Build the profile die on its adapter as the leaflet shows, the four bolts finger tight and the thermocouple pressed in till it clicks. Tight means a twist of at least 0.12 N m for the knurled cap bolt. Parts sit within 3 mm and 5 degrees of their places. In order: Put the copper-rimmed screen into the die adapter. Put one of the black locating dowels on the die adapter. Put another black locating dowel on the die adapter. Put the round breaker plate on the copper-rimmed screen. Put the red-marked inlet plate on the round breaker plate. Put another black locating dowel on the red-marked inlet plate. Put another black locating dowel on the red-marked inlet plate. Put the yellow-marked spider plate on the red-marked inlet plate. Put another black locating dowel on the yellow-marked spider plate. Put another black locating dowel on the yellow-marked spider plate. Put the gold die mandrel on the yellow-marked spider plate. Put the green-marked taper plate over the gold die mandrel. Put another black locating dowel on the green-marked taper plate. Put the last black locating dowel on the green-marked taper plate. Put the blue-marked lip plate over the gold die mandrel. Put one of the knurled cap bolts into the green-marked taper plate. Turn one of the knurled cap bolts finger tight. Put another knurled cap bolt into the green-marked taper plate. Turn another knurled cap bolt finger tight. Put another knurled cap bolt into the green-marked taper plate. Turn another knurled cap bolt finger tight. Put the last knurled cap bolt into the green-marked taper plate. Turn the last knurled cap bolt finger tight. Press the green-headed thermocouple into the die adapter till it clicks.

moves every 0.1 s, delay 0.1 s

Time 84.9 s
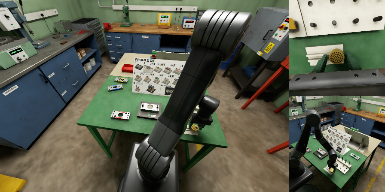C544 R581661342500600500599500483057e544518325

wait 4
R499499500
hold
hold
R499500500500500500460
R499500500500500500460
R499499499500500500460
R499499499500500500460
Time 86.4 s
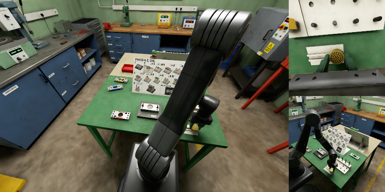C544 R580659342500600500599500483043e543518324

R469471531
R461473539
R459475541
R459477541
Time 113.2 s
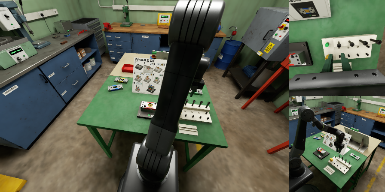C544 R576629382499600500599501483023e529514326

R553517481
R547523483
R541528485
R532533488
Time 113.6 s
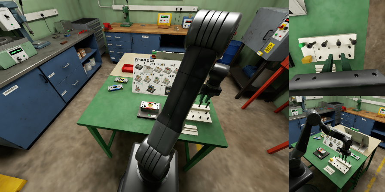C544 R597634376499600500599501483023e543520330

R523536491
R514537495
R507535497
R502527498
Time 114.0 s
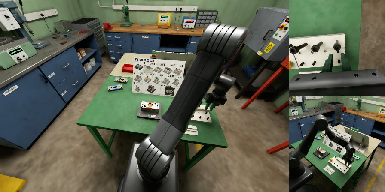C544 R611651371499600500599501483023e555528335

R499519498
R499510499
hold
hold
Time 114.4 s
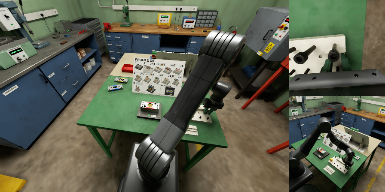C544 R612661371500600500599500483023e559533339

hold
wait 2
R497498499
hold
hold
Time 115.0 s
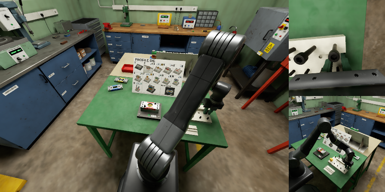C544 R611660371500600500599500483023e558533339

hold
R499499499500500500478
hold
hold
hold
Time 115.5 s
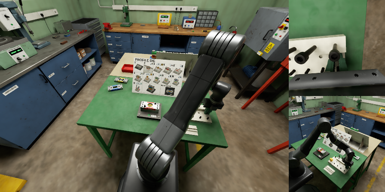C544 R611660371500600500599500483009e558533339

R499498499
R499490499
R496480500
R479472502
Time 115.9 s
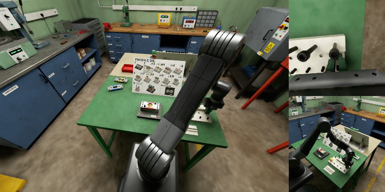C544 R611658371500600500599500483009e558532338

R461471505
R448479507
R442489508
R440494508
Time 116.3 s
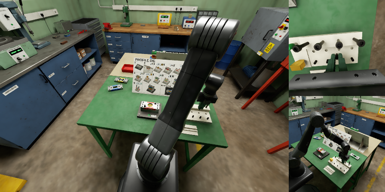C544 R594648373500600500599500483009e545523334

R439494508
R439494508
R439495508
R439495508
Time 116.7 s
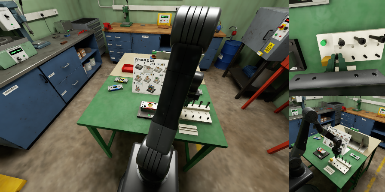C544 R567645377500600499599500483009e530517331

R439494509
R439494509
R439495508
R440495508
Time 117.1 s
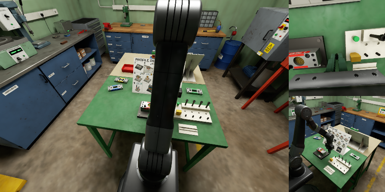C544 R541643381500600499599499483009e517514328

R445496508
R460501506
R477506503
R491506501
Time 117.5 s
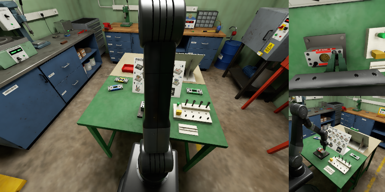C544 R521643384500600499599500483009e508513327

hold
R500500500
R500499500
hold
hold
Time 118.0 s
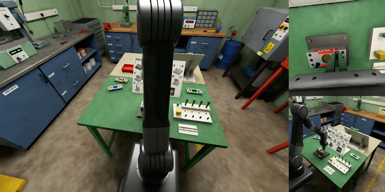C544 R519644384500600499599500483009e507513328

hold
R501500499
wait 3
R500504500
R500508500
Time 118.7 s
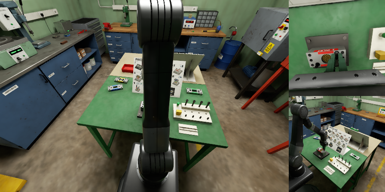C544 R519644384500600499599500483009e507513328

R500509500
R500508499
R500505499
hold
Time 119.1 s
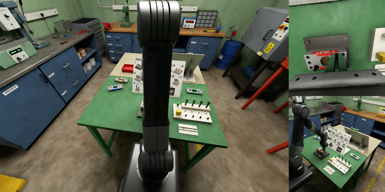C544 R519648385500600499599500483009e507515331

R500500499
hold
hold
hold
R500500499500500500514
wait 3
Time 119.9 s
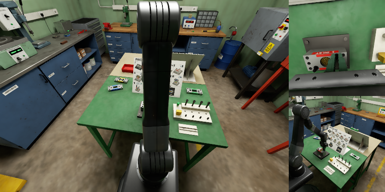C544 R519648385500600500599500483012e506515332

hold
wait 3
R500490499
R500480499
R500476499
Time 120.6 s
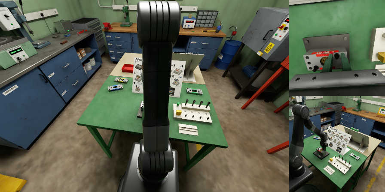C544 R519647384500600499599500483023e507514330

R500478499
R500487500
R500496500
hold
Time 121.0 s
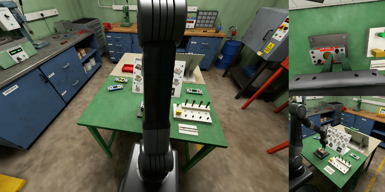C544 R519639385500600500599500483023e507512324

hold
B500501500
B500509500
R500499499 B499523501
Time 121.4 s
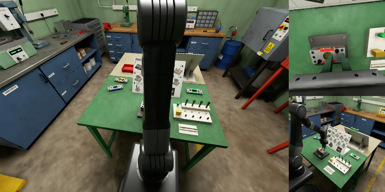C544 R519639385500600499599500483023e507512324

B498538502
B498548503
B498553503
B497552503
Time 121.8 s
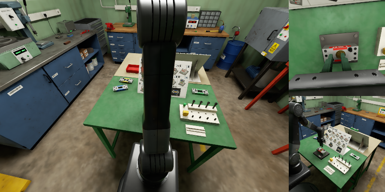C544 R519638385500600500599500483023e506512324

B498545503
B499533502
B499517501
hold
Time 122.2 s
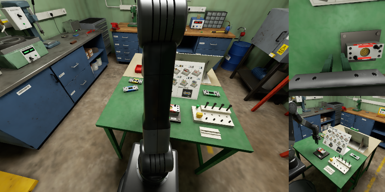C544 R520638385500600499599500483023e508512323

hold
hold
hold
hold
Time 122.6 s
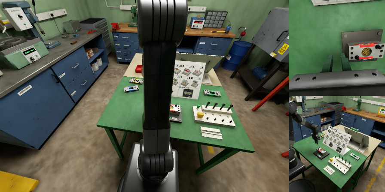C544 R519638385500600500599500483023e507512324

hold
R500500501500499500540
R496500509500496500540
R490500520500491500540
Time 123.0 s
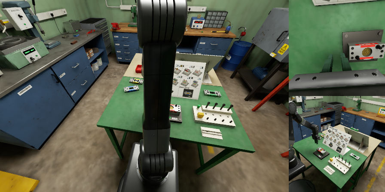C544 R519638385500600499599500483023e507512324

R483501535500483500540
R477502549500476500537
R474502556500473500500
R474502557501473500500
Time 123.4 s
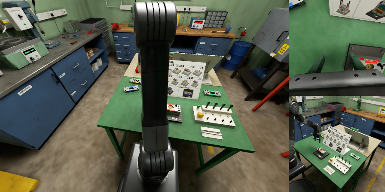C544 R514639397500600499600500503072e504516334

R474502556501473500500
R473501556500473500500
R473501557500473501500
R474502557501473501500
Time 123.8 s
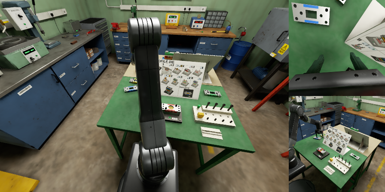C544 R500640425501600499588500548076e497527351

R474502556501473500500
R474501556501473500500
R474502555501474501500
R476504553501475501500
